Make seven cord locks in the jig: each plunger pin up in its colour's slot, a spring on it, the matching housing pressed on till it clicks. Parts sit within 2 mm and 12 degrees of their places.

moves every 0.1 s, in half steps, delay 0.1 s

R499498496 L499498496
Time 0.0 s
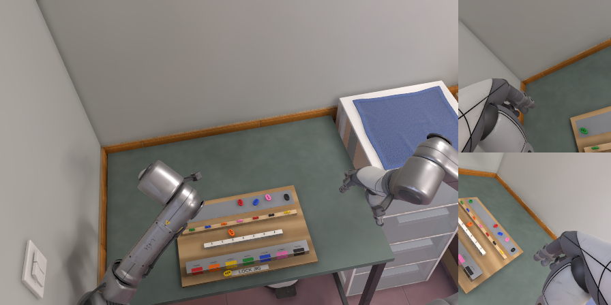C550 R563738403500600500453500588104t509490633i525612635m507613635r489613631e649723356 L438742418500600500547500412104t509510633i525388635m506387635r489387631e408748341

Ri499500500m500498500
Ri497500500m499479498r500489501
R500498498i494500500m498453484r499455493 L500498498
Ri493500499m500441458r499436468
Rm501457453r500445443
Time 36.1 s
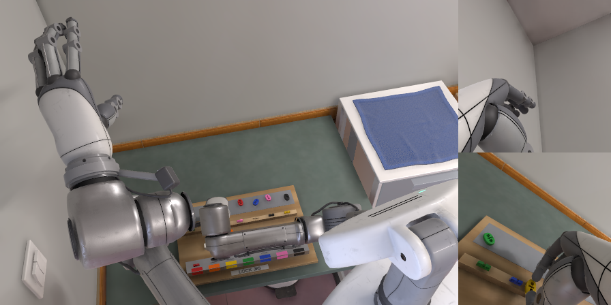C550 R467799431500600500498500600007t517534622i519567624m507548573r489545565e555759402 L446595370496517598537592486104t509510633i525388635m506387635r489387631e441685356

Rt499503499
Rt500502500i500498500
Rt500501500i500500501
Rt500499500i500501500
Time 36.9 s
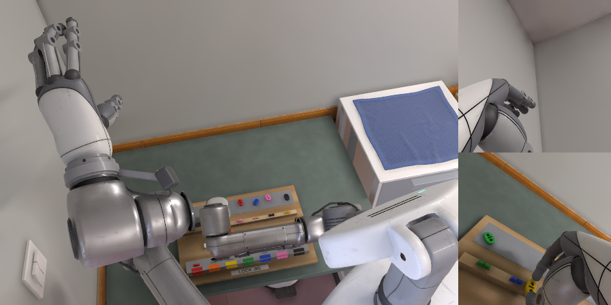C550 R467800431500600500498500600010t517533622i519569624m507548573r489545565e556760402 L446595370496517598537592486104t509510633i525388635m506387635r489387631e441685356

Rt499495500i499506500m500500503r500499503
Rm500499505r500499504
Rm500500505r500499505
Rm500500504
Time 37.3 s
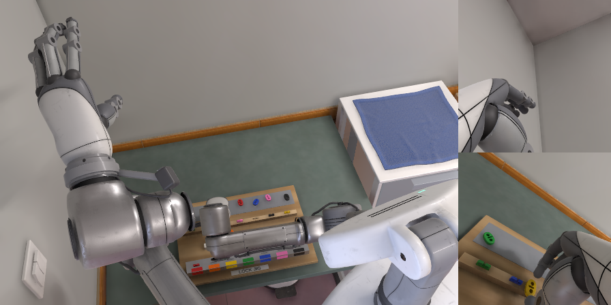C550 R467800431500600500498500600017t516528622i518574624m507547578r489544569e556760402 L446595370496517598537592486104t509510633i525388635m506387635r489387631e441685356

hold
R501496498r500500501
R501490498m500500501
R503482499t501504500i500496499
R503476499t501505500i500494499
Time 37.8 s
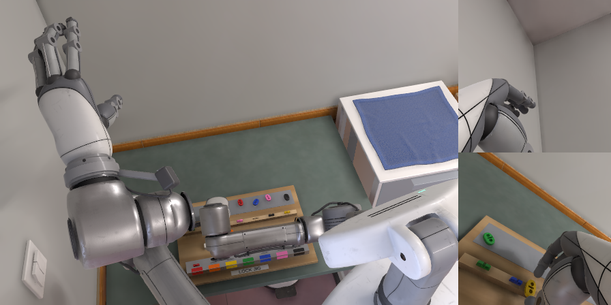C550 R467799431500600500498500600017t516528622i518574624m507547580r489544571e555759402 L446595370496517598537592486104t509510633i525388635m506387635r489387631e441685356

R507478499500496500500t501505500
R514486502500492500500t501505500i501495500
R524496504500486500500t500501500i500499500e530498521
R529500503500482500500t500504499i500496499m500500498r500500499
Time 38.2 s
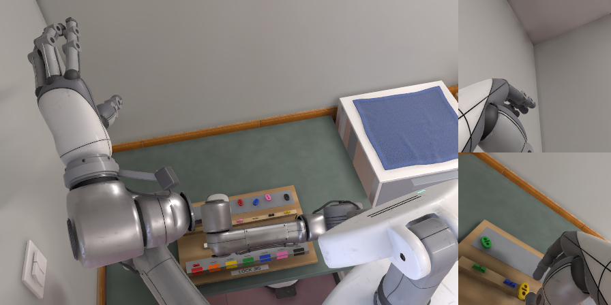C550 R469795431500600500495500600008t517534622i518568624m507547580r489544571e559759405 L446595370496517598537592486104t509510633i525388635m506387635r489387631e441685356

R526500504500484500500t500501500i500499500m499500500r500499500
R519502501500488500500i500499500m500500501
R511500500t500504499i500497499m500500499r500500499
Rt500500501i499500500m500500501r500500501
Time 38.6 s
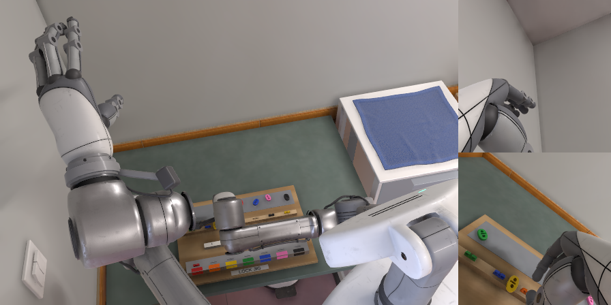C550 R473796432500600500484500599006t517535622i518567623m507547580r489543571e565760407 L446595370496517598537592486104t509510633i525388635m506387635r489387631e441685356

Rt500503499i500497499m500500499r500501499
Rt500499501i500500501m500500501r500500501
Rt500499500
R501502498
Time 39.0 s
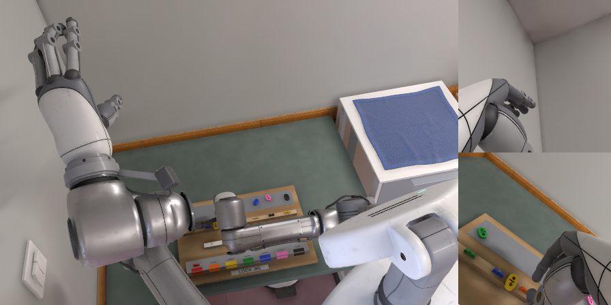C550 R473796432500600500484500599004t517536622i518566624m507547580r489543571e565760407 L446595370496517598537592486104t509510633i525388635m506387635r489387631e441685356

R501508498
R501512498
R501512498
R501510498
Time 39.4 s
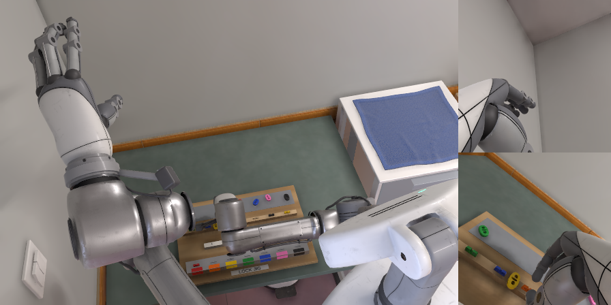C550 R473798432500600500484500599005t517536622i519566624m507547580r489543571e565760407 L446595370496517598537592486104t509510633i525388635m506387635r489387631e441685356

R501508498
R503508499
R503506499
hold
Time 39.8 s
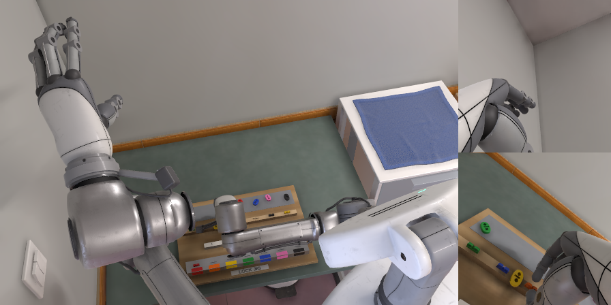C550 R473800432500600500484500599005t517536622i519566624m507547580r489543571e566761406 L446595370496517598537592486104t509510633i525388635m506387635r489387631e441685356

R501500498
R501500498t500503500i500496500
Rt501505500i501495500
Ri501495500
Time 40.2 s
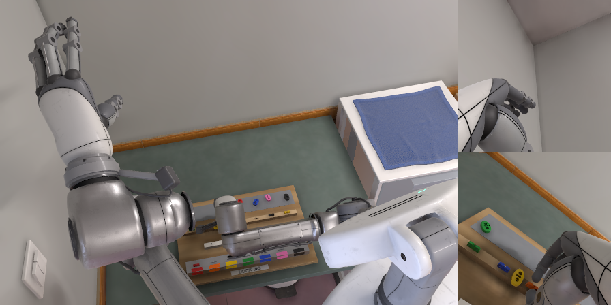C550 R473801432500600500484500599002t518538622i519564624m507547580r489543571e566761406 L446595370496517598537592486104t509510633i525388635m506387635r489387631e441685356

Rt501505500i501494500
Rt501505500i500495500
Rt501505500i500499499
R503498499t500501499i500497498
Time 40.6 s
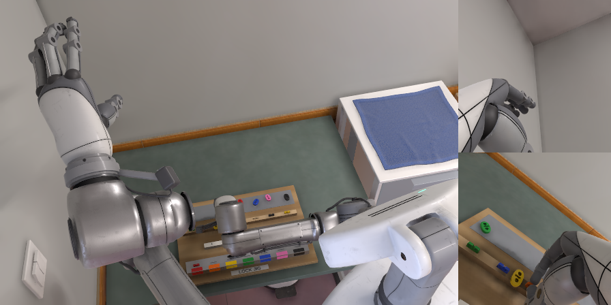C550 R473800432500600500484500599000t518543623i519561625m507547580r489543571e565760406 L446595370496517598537592486104t509510633i525388635m506387635r489387631e441685356

R503492499t500503499i501494497m500500499r500500498
R501482498t500503498i501493497m500500496r500500497
R500472496t500504498r500500497
R498470480t500505498m500500496r500500497
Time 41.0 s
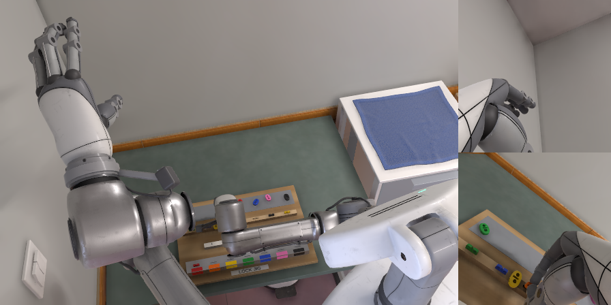C550 R473797432500600500484500599000t518543622i520558623m507547577r489543569e565760406 L446595370496517598537592486104t509510633i525388635m506387635r489387631e441685356

R492478456500502500500m500500497r500500497e480500490
R483488424500504500500m500500497r500500497
R478494400500506500500m500500497r500501497
R477498387500506500500
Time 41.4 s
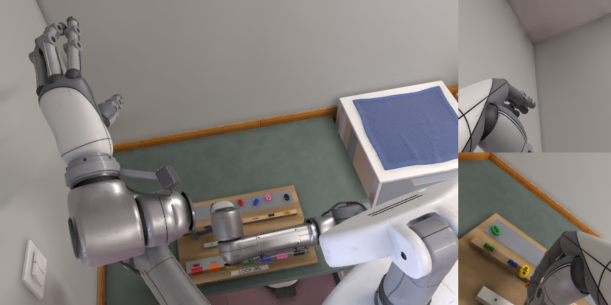C550 R470794418500600500487500599000t518543622i519558623m507547573r489544565e560762400 L446595370496517598537592486104t509510633i525388635m506387635r489387631e441685356

R477498391500506500500m500501497r500501498e456512443
R482498413
R490498446498502499500r500501498
R497500475498502499500
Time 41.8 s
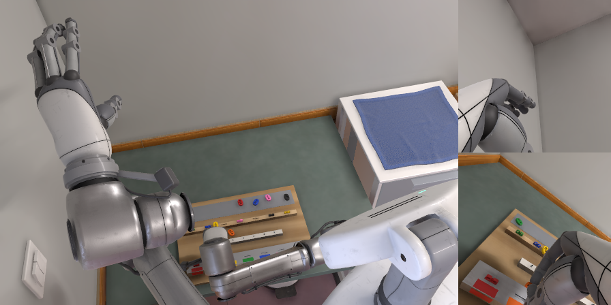C550 R466794400500600500490500599000t518543622i519558623m507548570r489545563e553765390 L446595370496517599537592486104t509510633i525388635m506387635r489387631e441685356

hold
hold
hold
hold
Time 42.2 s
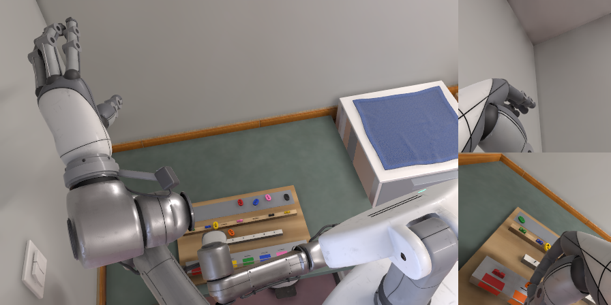C550 R466794399500600500490500600000t518543622i519558623m507548570r489545562e553765389 L446595370496517598537592486104t509510633i525388635m506387635r489387631e441685356

R503502499
R503508499
R503510499
R503510499
R503508499
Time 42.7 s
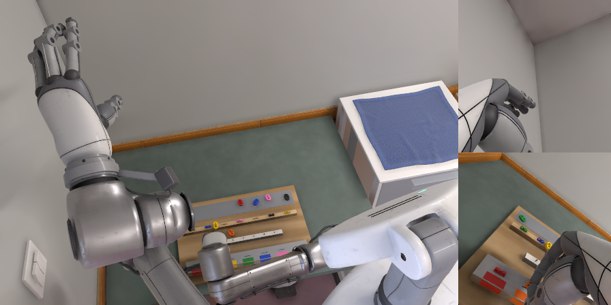C550 R466796399500600500490500600000t518543622i519558623m507548570r489545562e553765389 L446595370496517598537592486104t509510633i525388635m506387635r489387631e441685356

R503506499
hold
R500502500
hold
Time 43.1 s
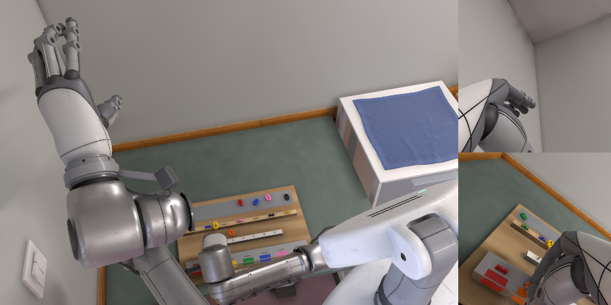C550 R466798399500600500490500600000t518543622i519558623m507548570r489545562e554765389 L446595370496517598537592486104t509510633i525388635m506387635r489387631e441685356

R501500503
hold
R501500503
R502500501
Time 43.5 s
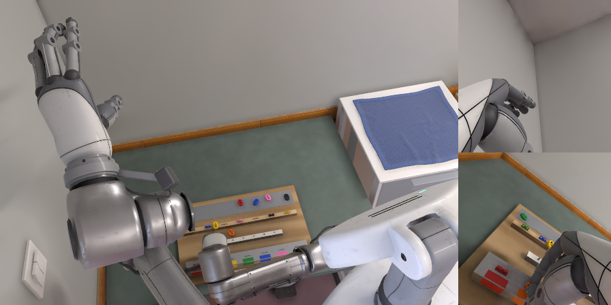C550 R466798399500600500490500600000t518543622i519558623m507548570r489545562e554765389 L446595370496517598537592486104t509510633i525388635m506387635r489387631e441685356

R503500499
hold
R503500499
hold
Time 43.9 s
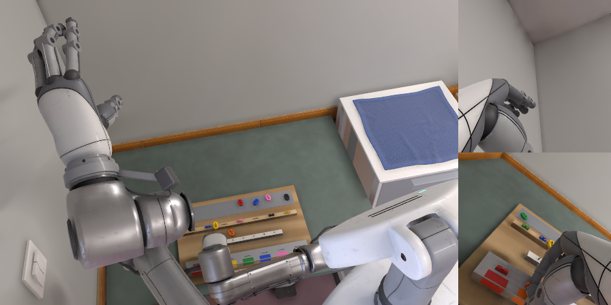C550 R466798399500600500490500600000t518543622i519558623m507548570r489545562e554765389 L446595370496517598537592486104t509510633i525388635m506387635r489387631e441685356

hold
hold
Rt500502499i500498499
Rt500499500i500499500
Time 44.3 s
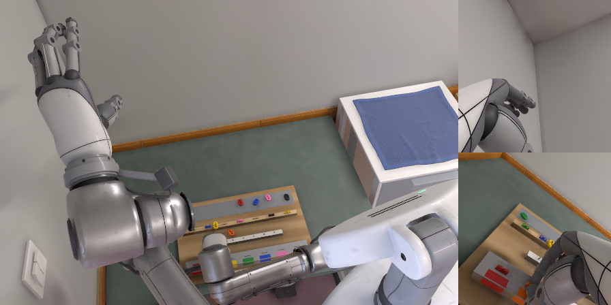C550 R466798399500600500490500600000t518543622i519558623m507548570r489545562e554765389 L446595370496517598537592486104t509510633i525388635m506387635r489387631e441685356

Ri500501500
hold
Rt500499500i500502500
R501500498
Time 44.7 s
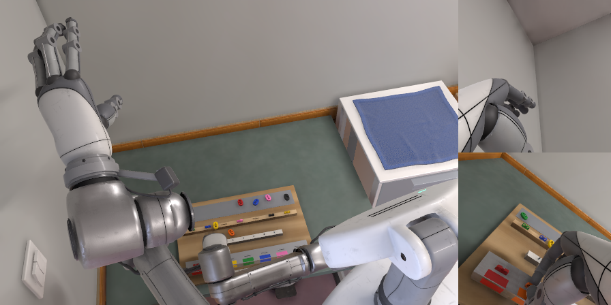C550 R466798399500600500490500600000t518542622i519560624m507548570r489545562e554765389 L446595370496517598537592486104t509510633i525388635m506387635r489387631e441685356

Rt499495500i499505500m500500501
Rt499495500i499505500m500499505r500499504
R503498499i499506500m500500506r500499506
Rr500498507
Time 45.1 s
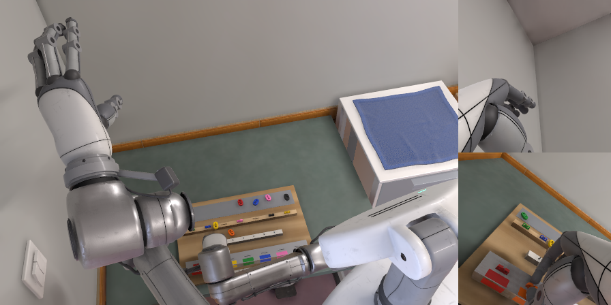C550 R466799399500600500490500600003t517537622i519564623m507547573r489545564e554765389 L446595370496517598537592486104t509510633i525388635m506387635r489387631e441685356

R503496499m500501504r500499505
R503492499i500499500r500499503
R504486502r500500502
R506482502m500500502
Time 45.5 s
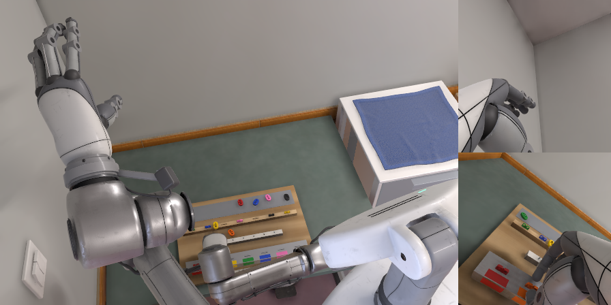C550 R466798399500600500490500600005t517536622i518567624m507548578r489543570e554765389 L446595370496517598537592486104t509510633i525388635m506387635r489387631e441685356

R521482513
R542490528500498500500e536502528
R566496544m500499501e563506541
R584500558500498500500e581506544
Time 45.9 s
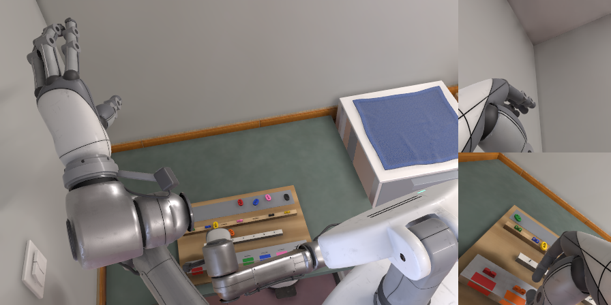C550 R472795403500600500490500599005t517536622i518566623m507548579r489543571e561766394 L445595370496517599537592486104t509510633i525388635m506387635r489387631e441685356

R594500566500496500500e595502543
R598500568e600496541
R596500567500498500500e601492537
R596500567501498498500e600486535
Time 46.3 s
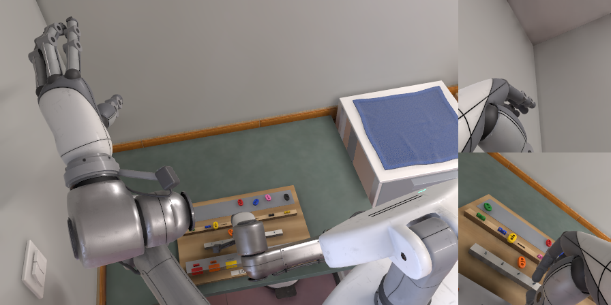C550 R491795417499600500487500599004t517536622i518566623m507547580r489543571e583766402 L446595370496517598537592486104t509510633i525388635m506387635r489387631e441685356

R596500567501496498500e602480531
R594500566e603474527
R591500563500498500500e597472522
R584500558500498500500e589470519
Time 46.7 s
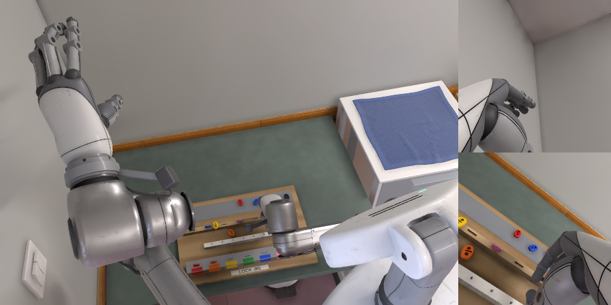C550 R513796433500600500485500599004t517536622i518566623m507547580r489543571e604761408 L446595370496517598537592486104t509510633i525388635m506387635r489387631e441685356

R564500544500498500500e567474515
R539498527
R517498511
hold
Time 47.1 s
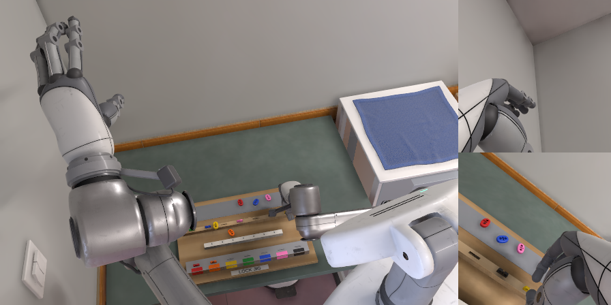C550 R522796440500600499484501599004t517536622i518566623m507547580r489543571e615757409 L446595371496517598537592486104t509510633i525388635m506387635r489387631e441685356

hold
hold
hold
hold
hold
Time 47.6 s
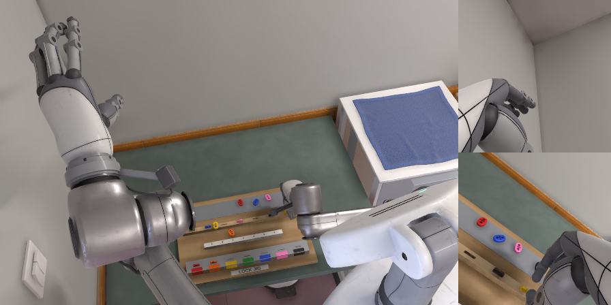C550 R523796440500600499484501599004t517536622i518566623m507547580r489543571e615757409 L446595370496517598537592486104t509510633i525388635m506387635r489387631e441685356

R499498497
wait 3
R499504497
R499510497
R501512498
